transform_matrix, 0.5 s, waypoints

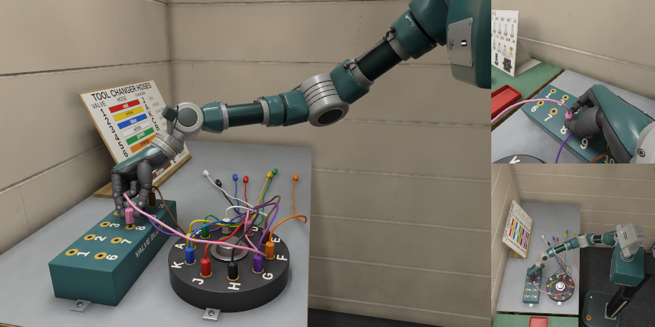R 629 83 101, -22 53 -82, 93 38 0, 3, tips 16 34 125, 17 58 127, 7 45 62, -10 43 56, -22 42 51. Base. Camera 223 578 404, 31 -90 -32, -95 -32 1
matrix: -0.307 0.926 -0.219 0.629 0.756 0.377 0.535 0.083 0.578 -0.001 -0.816 0.101; gripper: 0.003; thumb: 0.016 0.034 0.125; index: 0.017 0.058 0.127; middle: 0.007 0.045 0.062; ring: -0.010 0.043 0.056; little: -0.022 0.042 0.051
base: 0.000 0.000 0.000

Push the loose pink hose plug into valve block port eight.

matrix: -0.377 0.917 -0.130 0.627 0.730 0.380 0.568 0.081 0.571 0.119 -0.812 0.089; gripper: 0.000; thumb: 0.019 0.072 0.106; index: 0.023 0.021 0.106; little: -0.021 0.042 0.051
